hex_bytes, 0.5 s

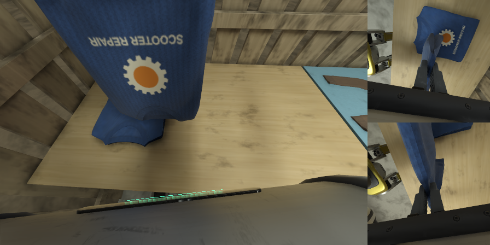R 10 37 273, 1 100 -3, 5 3 100, 8. L -211 40 282, -1 100 -3, 5 4 100, 8. Base. Head -6 57. Camera 1261, 0 84 54, 100 0 0

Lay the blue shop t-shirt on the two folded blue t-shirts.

99C76680D8A78227EFEFD9A077E8038A48347F0F34800800800800800
